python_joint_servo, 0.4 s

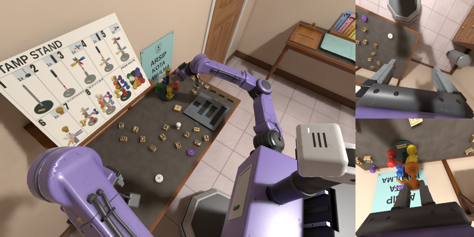R joints 113 75 83 93 -78 -80 50, 617 -455 987, 66 -8 -75, 11 99 0, 27. L joints 156 21 39 57 26 -147 78, 492 252 1197, 0 0 -100, 0 100 0, 94. Torso joints 597. Base. Camera 329 271 1673, 18 -55 -81, -91 -41 8
right.servo_j([1.980, 1.305, 1.453, 1.630, -1.363, -1.402, 0.869])
right.gripper.move(0.027)
left.servo_j([2.726, 0.372, 0.689, 0.998, 0.447, -2.564, 1.366])
left.gripper.move(0.094)
torso.move(0.597)
base.move(0.000, 0.000, 0.000)

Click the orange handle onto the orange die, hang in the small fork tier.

right.servo_j([1.986, 1.291, 1.458, 1.608, -1.342, -1.407, 0.841])
right.gripper.move(0.017)
